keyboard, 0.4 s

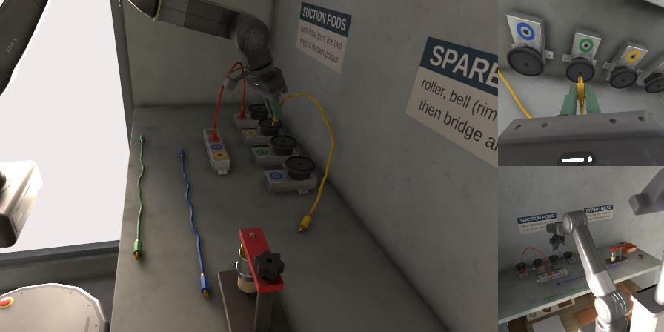R 90 332 863, 36 90 23, -54 0 84, 14. Base. Camera 483, 3 50 87, 100 -6 0

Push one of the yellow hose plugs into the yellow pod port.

> a29 f39 w70 i8 q12 l9 x14
